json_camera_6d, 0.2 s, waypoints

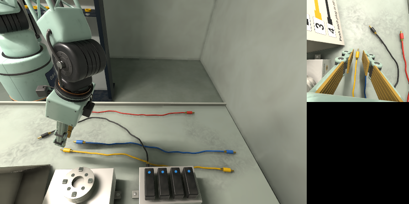R -316 123 591, -45 65 62, 9 -65 75, 30. Camera 599, 6 -75 -66
{"arm": {"position": [-0.316, 0.123, 0.591], "rotation": [-0.890, -0.390, -0.235, 0.089, -0.654, 0.751], "gripper": 0.030}}

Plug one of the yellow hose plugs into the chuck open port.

{"arm": {"position": [-0.317, 0.134, 0.600], "rotation": [-0.890, -0.395, -0.229, 0.097, -0.654, 0.751], "gripper": 0.030}}
